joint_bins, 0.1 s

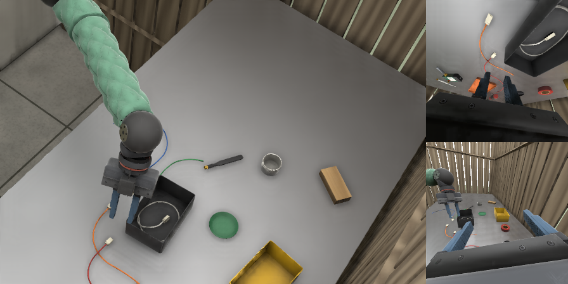R joints 23 -1 -5 86 80 -71 92, 863 20 243, 28 96 -7, 91 -24 33, 110. L joints 16 45 -26 105 65 -75 -38, 710 303 104, 19 -45 -87, 91 41 -1, 30. Torso joints 916. Camera 1108 -235 1405, -23 52 -82, 79 59 16

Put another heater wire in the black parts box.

128 128 128 128 128 128 128 255 132 127 123 123 135 124 107 69 128
